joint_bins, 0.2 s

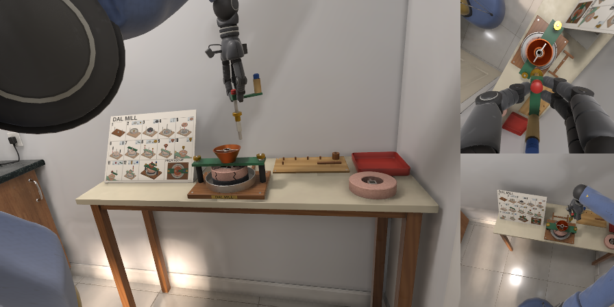R joints 0 130 -16 107 -63 31 125, 530 -740 327, 1 -4 -100, 97 -26 2, 16, tips 0 -22 177, 15 17 179, -15 17 179. Torso joints 676. Base. Camera -239 -252 428, 83 -46 -32, -52 -85 -12

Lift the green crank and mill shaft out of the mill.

126 136 115 125 138 126 55 2 128 129 127 128 127 127 128 127 127 127 128 128 128
